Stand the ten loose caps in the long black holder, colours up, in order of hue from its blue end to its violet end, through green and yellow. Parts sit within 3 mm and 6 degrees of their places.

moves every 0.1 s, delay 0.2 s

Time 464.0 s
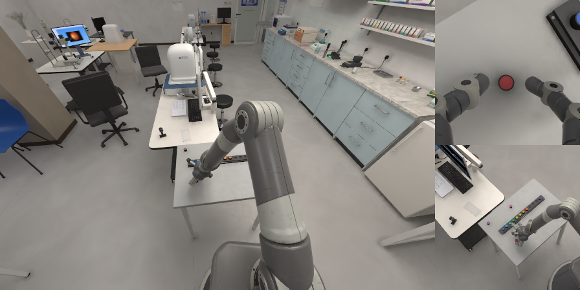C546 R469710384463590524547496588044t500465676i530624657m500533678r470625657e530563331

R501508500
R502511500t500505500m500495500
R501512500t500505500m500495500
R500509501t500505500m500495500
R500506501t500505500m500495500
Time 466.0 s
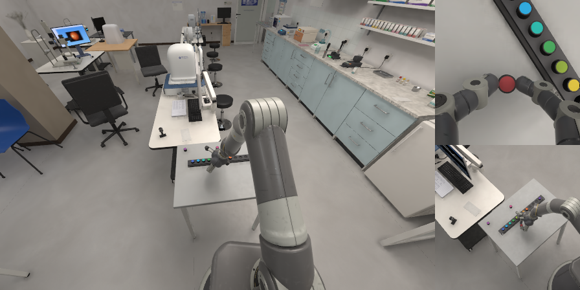C546 R496703402463590524546496588020t500477675i530607671m500520678r470606671e531560329

R544500530r500499500
R545500531r500499500
R545501531501501500500
R542504529r500497501
R538510525e513524514
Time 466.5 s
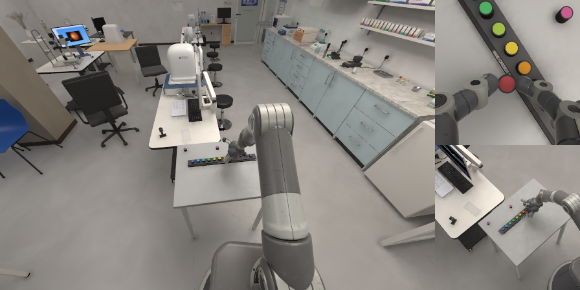C546 R521703420463590524547496588020t500477675i530606672m500520678r470602673e540568336

R527514518e509523513
R514516510e507518509
R505512504e505511505
hold
R500500500
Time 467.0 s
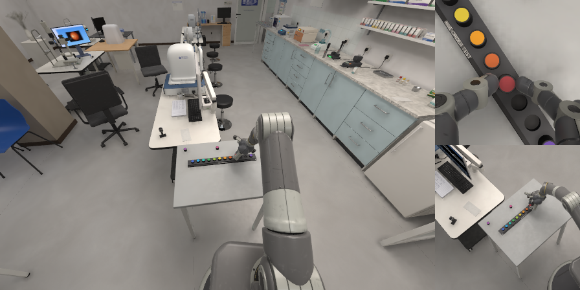C546 R535710430463590524547496588020t500477675i530606672m500520678r470600674e547579343

hold
hold
R499500500
R498501499
R499503499
R500505500
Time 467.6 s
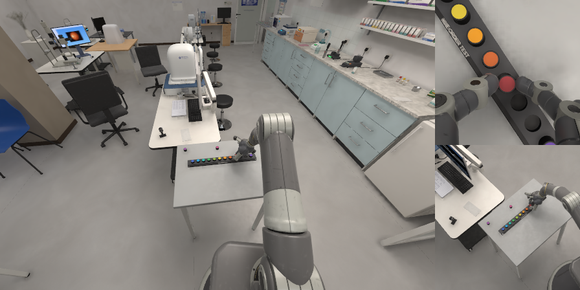C546 R535711430463589525547495588020t500477675i530606672m500520678r470600674e548580343

R500505500
R500505500
hold
hold
hold
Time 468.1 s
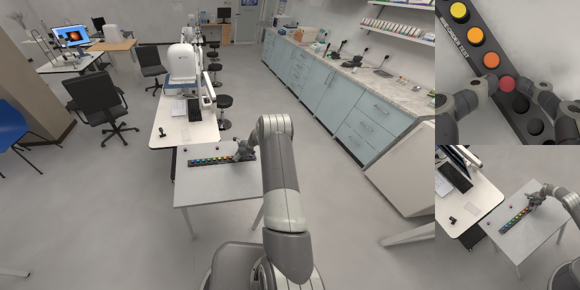C546 R535713430463589525547495588020t500477675i530606672m500520678r470600674e548582344

R500501500t500504499i500504497m500495498
Rt500501500i500501499m500498500
Rt500499500i500501500m500501500
Rt500498500m500502500
Rt500496500m500503500
R500498500t500495500i500501500m500504499
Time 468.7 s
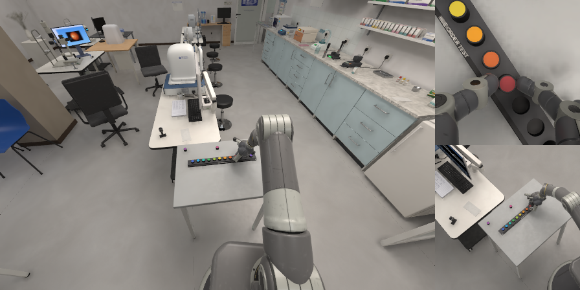C546 R535713430463589525547495588022t500477675i530604673m500522678r470600674e548582344

R498491501t500487501i500510493m500509500r500512493
R494484504500502500500t500490500i500511492r500518489
R483483513500507500500t500494500i500511491m500506500r500519488
R471486522500512500500t500498500i500507494m500503500r500512491
R463492528500514501500r500507494
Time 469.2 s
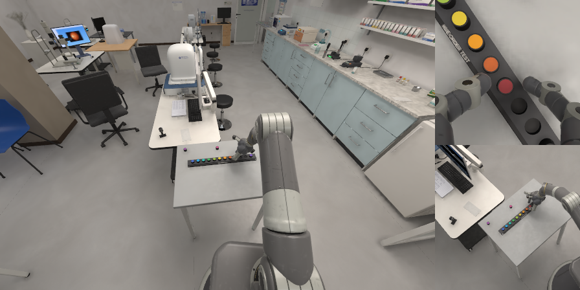C546 R533709431463589526550495587041t500466676i530612667m500530678r470613666e546580343

R461497528501515501500i500506496r500503497
R462500529501516500500
R462502528501517500500i500511491
R465504525502516500500r500505496
R472506521502515500500
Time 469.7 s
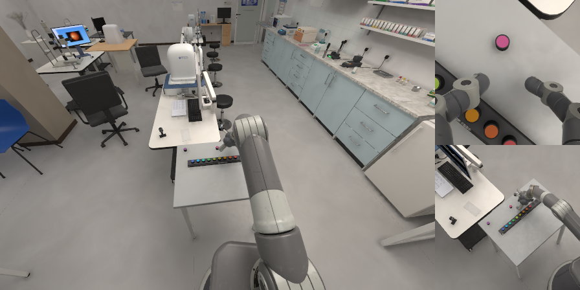C546 R513706447471589535572496569044t500465676i530618663m500532678r470620661e529584343

R483508514502511500500r500504496
R491510507501506500500
R498507502501503500500
hold
hold
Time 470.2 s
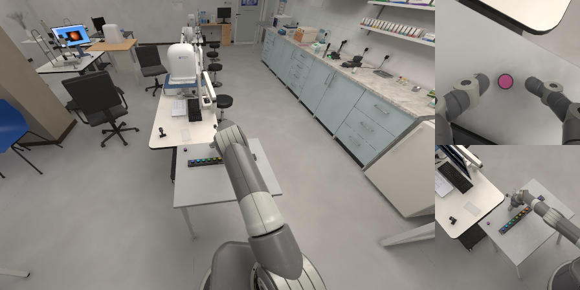C546 R502710455478589541584496553044t500465676i530625657m500532678r470624657e515595343

R500500500
R500501500t500504500m500496500
R500505500
R500510500t500504500m500495500
R500512500t500504500m500496500
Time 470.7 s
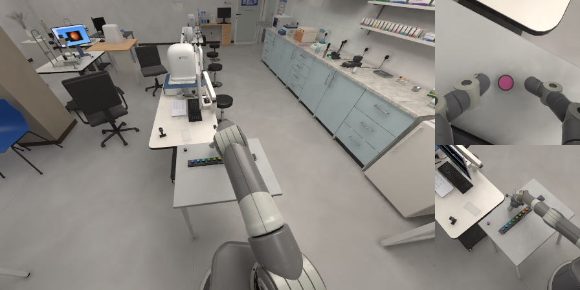C546 R502710455479588542585495553041t500467676i530625657m500531678r470625657e515595343

R501511500t500504500m500496500
R501508500t500504500m500496500
R500506500t500504500m500496500
R500503500t500504500m500496500
Rt500504500m500496500
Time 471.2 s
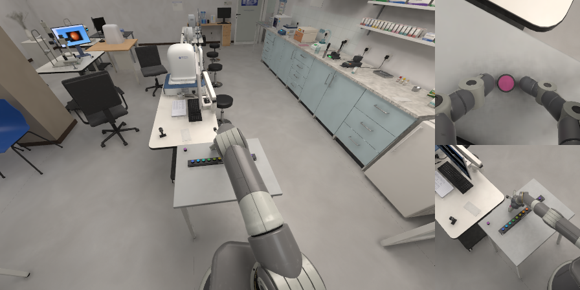C546 R502716455479588542585495553029t500473675i530625657m500524678r470625657e515599344

Rt500504500m500496500
R500498500t500504500m500496500
R501489499t500501500i500499501m500497499r500499501
R506478496500498500500t500503499i500496503m500493497r500495505
R521474488500493500500i500492507r500493506
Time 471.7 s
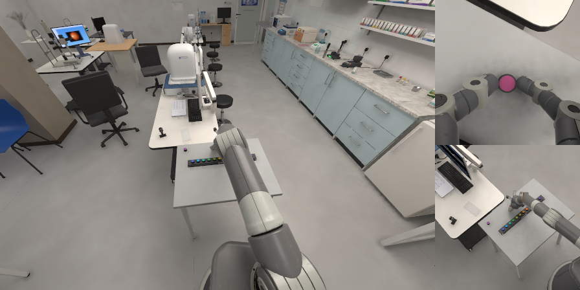C546 R502716454479588542585495553021t500477676i530625657m500521678r470625657e516599344

R537478480499488500500t500505499i500493506m500493498r500493506e532467498
R547487476499485501500t500505498i500492506r500492506e542471498
R549495474499484501500i500493505r500492506
R550500473499484500500i500494504r500492506
R549501473499483500500i500493505m500493498r500492505
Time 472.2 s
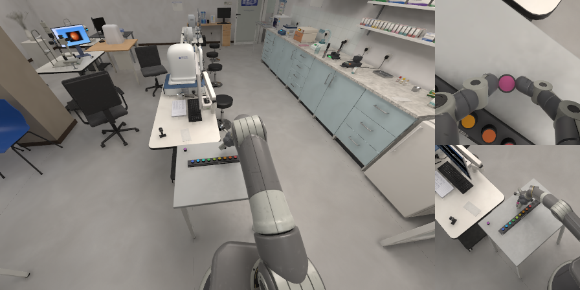C546 R519706446471588538573495568020t500477676i530614666m500520678r470615665e528584343

R546504474499483501500
R540508478499485501500
R527513485499489500500i500499501r500496502
R514514492499493500500
R505508497i500502499r500496502
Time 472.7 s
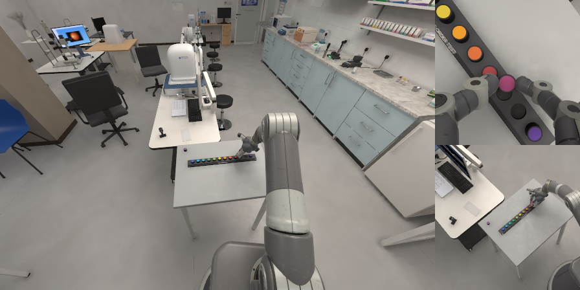C546 R542708433462588528551495586020t500477675i530607671m500520678r470606671e551580343

Ri500503498r500496502
hold
R500500500
R500501500
R500503500
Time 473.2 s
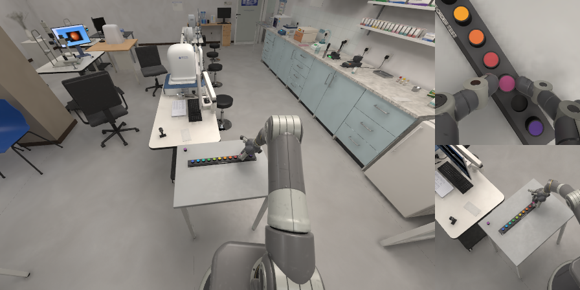C546 R545711431460588525547496588020t500477675i530610669m500520678r470600674e555582343

R499504500
R499505500
R500505500
R501504500
hold
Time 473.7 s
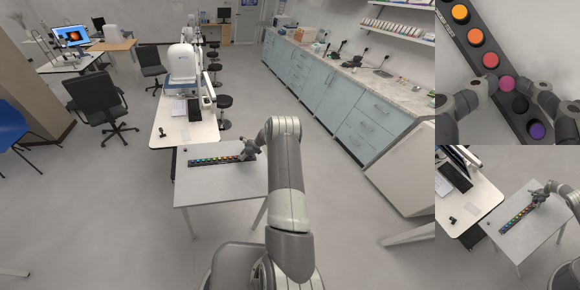C546 R545713431460588525547496588020t500477675i530610669m500520678r470600674e555584344

hold
hold
R499501500t500502499m500496499
Rt500499500m500499500
Rt500498500m500501500
R500501499t500497500m500503500
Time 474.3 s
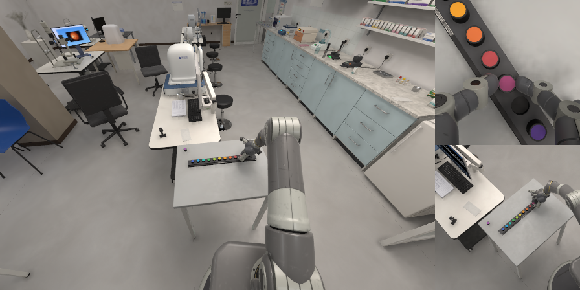C546 R545713431460588525547496588020t500477675i530610669m500520678r470600674e555584344

Rt500496500m500504499
R500498500t500491501i500504497m500509500r500507496
R498488500t500487501i500507494m500510500r500515491
R493478501t500491500i500510492r500516490
R478475504500501500500t500496500r500515489
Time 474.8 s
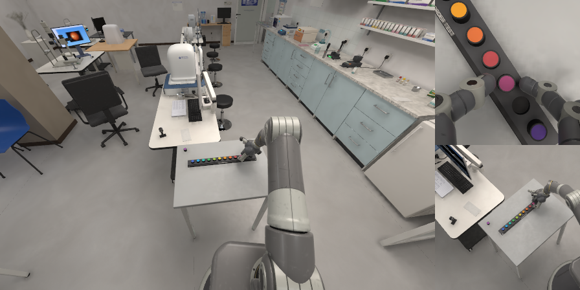C546 R544713431460588525547496588033t500471675i530611668m500527678r470603672e555584344

R462479508500503500500m500501500r500511492
R451487510500506500500r500507494
R447495509500509500500i500505496r500504497
R447498509501511500500i500505496r500502498e461498497
R447499510501512501500i500505496e459500496
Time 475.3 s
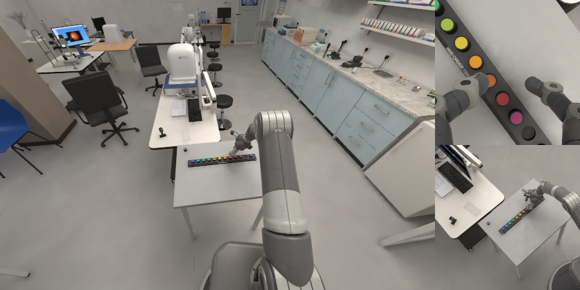C546 R527703434462588528553496585044t500465676i530618663m500533678r470623658e545577341

R446500510501512501500i500504496
R447500509501512500500i500503497r500504496
R447500509501512500500r500505496
R446500509501512500500
R446500510501513500500r500503497
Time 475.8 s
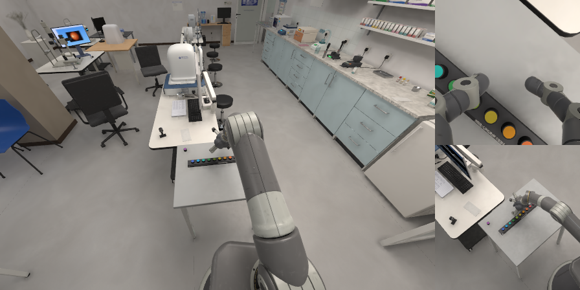C546 R497703440468588537571496570044t500465676i530624658m500533678r470621660e523578339

R447500510501513500500
R447500510502512500500
R447500510502512500500
R446500510501512500500
R447502510501511500500
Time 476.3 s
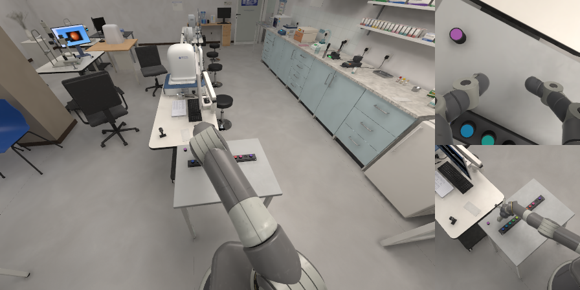C546 R468703445477587544586496551044t500465676i530625657m500533678r470625656e497588332

R453509508502510500500
R461515507502508500500
R476517504
R490516502501501500500
R499509501
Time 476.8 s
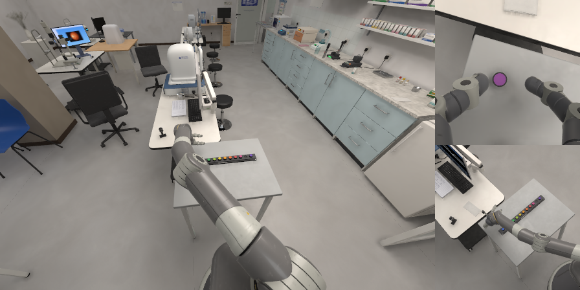C546 R443707449486587548594495535044t500465676i530625657m500532678r470625656e481613327

hold
hold
hold
hold
R501499501
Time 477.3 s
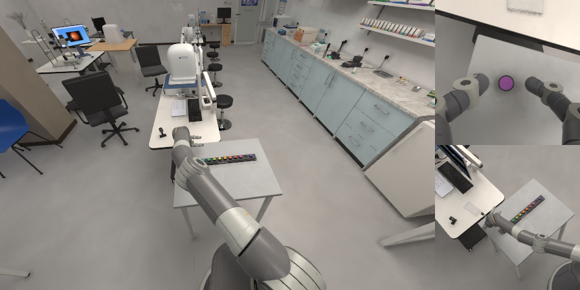C546 R441711449486586549594495534044t500465676i530625657m500533678r470625656e481618328

hold
hold
R501500500
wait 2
R500505500t500504500m500495500
R500510500
